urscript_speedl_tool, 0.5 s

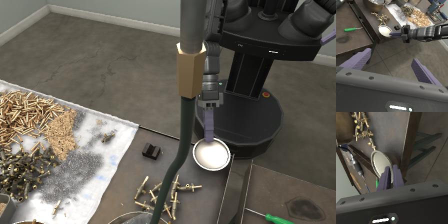R 108 585 370, 3 69 -72, -2 72 69, 8. L 430 360 461, -78 60 -18, -38 -22 90, 110. Camera 643, -3 78 63, 100 3 0

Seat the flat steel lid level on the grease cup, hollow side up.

speedl(in_tool([0.001, 0.000, -0.026, 0.00, 0.00, 0.00]), a=5) # right
rq_move(204) # right
speedl(in_tool([0.000, 0.000, 0.000, 0.00, 0.00, 0.00]), a=5) # left
rq_move(0) # left
